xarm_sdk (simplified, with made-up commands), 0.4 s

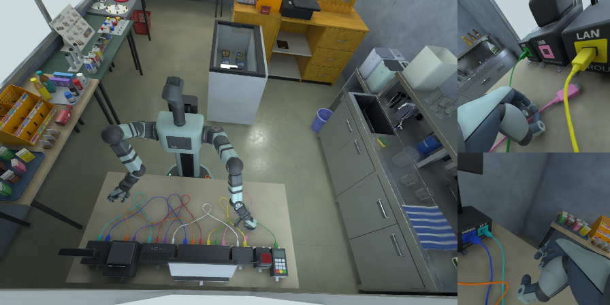R 459 -311 131, 42 1 -91, 0 -100 -1, 21, tips 14 16 90, 14 64 91, 5 36 63, -8 33 56. L 549 466 -2, 24 -6 -97, -24 -97 0, 0, tips 15 -32 90, 16 -44 92, 5 -36 58, -8 -34 52. Base. Camera 870 182 1336, -55 10 -83, -1 99 12
right.set_servo_cartesian([458.6, -310.8, 130.9, -179.5, -24.6, -0.1])
right.set_gripper_position(226)
right.move_thumb(13.9, 15.9, 90.3)
right.move_index(13.9, 63.5, 91.4)
right.move_middle(5.1, 36.4, 62.6)
right.move_ring(-8.2, 33.5, 55.8)
left.set_servo_cartesian([549.1, 465.6, -2.4, 179.8, -14.2, -13.6])
left.set_gripper_position(0)
left.move_thumb(15.0, -32.2, 90.5)
left.move_index(15.8, -43.6, 92.0)
left.move_middle(5.5, -36.5, 57.7)
left.move_ring(-8.2, -33.8, 51.7)
base.move(0.0, 0.0, 0.0)

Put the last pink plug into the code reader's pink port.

right.set_servo_cartesian([458.5, -310.5, 131.1, -179.5, -24.6, -0.1])
right.set_gripper_position(225)
right.move_thumb(13.9, 15.7, 90.3)
right.move_index(13.9, 63.6, 91.4)
right.move_middle(5.1, 36.6, 63.0)
right.move_ring(-8.2, 33.4, 55.3)
left.set_servo_cartesian([536.4, 490.3, -2.3, 180.1, -14.1, -6.8])
left.set_gripper_position(3)
left.move_thumb(15.9, -41.7, 85.5)
left.move_index(17.8, -34.1, 86.0)
left.move_middle(5.5, -36.5, 54.0)
left.move_ring(-8.2, -33.8, 49.1)
base.move(0.0, 0.1, 0.0)
